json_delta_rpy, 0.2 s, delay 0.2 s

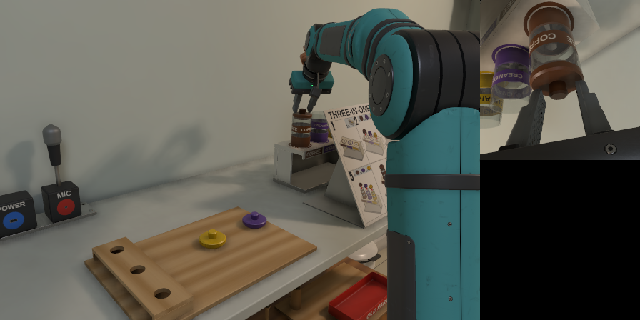R 567 -704 1060, 39 -41 -82, 72 69 0, 34. Camera 114 316 1249, 52 -79 -31, -83 -56 2

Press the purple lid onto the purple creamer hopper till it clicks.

{"arm": {"position": {"x": -8.2, "y": 24.3, "z": 15.7}, "rotation": {"roll": -0.4, "pitch": -0.1, "yaw": 0.5}}}
